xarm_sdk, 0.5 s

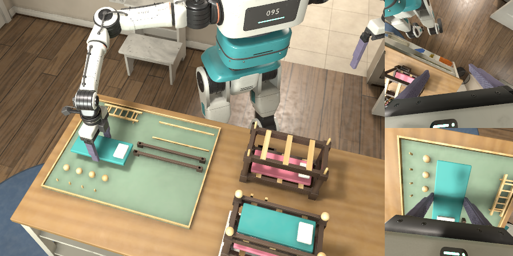R 259 -678 70, 0 -1 -100, -82 57 -1, 93. L 380 280 334, 0 0 -100, 0 100 0, 128. Base. Camera 1118 -606 1235, -57 19 -80, 31 95 0
right.set_servo_cartesian([258.6, -678.1, 70.1, -179.7, -0.1, -124.6])
right.set_gripper_position(618)
left.set_servo_cartesian([380.1, 279.9, 333.6, 180.0, 0.0, -180.0])
left.set_gripper_position(850)
base.move(0.0, 0.0, 0.0)

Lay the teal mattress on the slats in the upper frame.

right.set_servo_cartesian([302.8, -581.7, 137.1, -180.0, 0.1, -124.5])
right.set_gripper_position(541)
left.set_servo_cartesian([380.3, 280.0, 333.5, 180.0, 0.0, -180.0])
base.move(0.1, 0.0, 0.0)
